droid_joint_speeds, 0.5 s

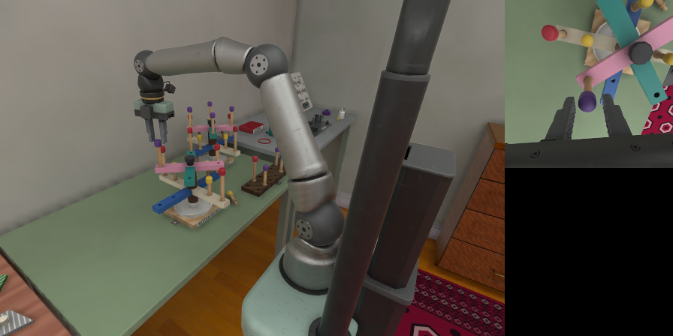R joints 18 26 28 76 -12 80 83, 592 11 294, 0 1 -100, -96 -28 0, 33. Torso joints 464. Base. Camera -98 526 618, 48 -75 -46, -83 -55 4

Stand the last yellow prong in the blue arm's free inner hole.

[0.40, -0.24, 0.03, 0.30, 0.12, -0.04, -0.86, 0.70, 0.000, 0.000, 0.000, 0.000]
